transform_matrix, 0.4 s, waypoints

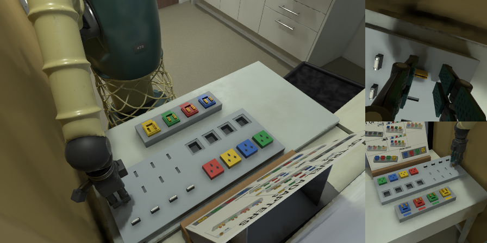R 735 -349 79, -1 0 -100, -100 3 1, 34. Camera 1062 -315 705, -55 32 -77, 55 84 -4
matrix: -0.034 -0.999 -0.012 0.735 -0.999 0.034 0.002 -0.349 -0.001 0.012 -1.000 0.079; gripper: 0.034

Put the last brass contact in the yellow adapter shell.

matrix: -0.028 -1.000 -0.006 0.741 -1.000 0.028 -0.003 -0.354 0.003 0.006 -1.000 0.076
